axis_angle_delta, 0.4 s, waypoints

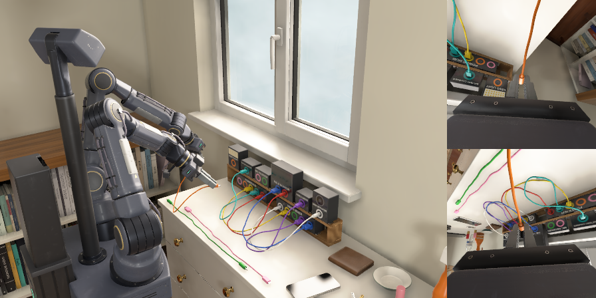R 429 11 170, 60 -39 -70, 55 84 0, 11. L 513 257 158, 50 21 -84, -40 92 -1, 10. Base. Camera -314 -1280 927, 48 79 -39, 84 -54 -4

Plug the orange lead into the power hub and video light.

right position: 3.0 9.1 -0.4; rotation: 0.03 0.01 1.00 14.2; gripper: 0.0
left position: 2.8 3.6 -0.5; rotation: 0.02 0.00 -1.00 12.5; gripper: 0.0
base: 0.0 0.0 0.0
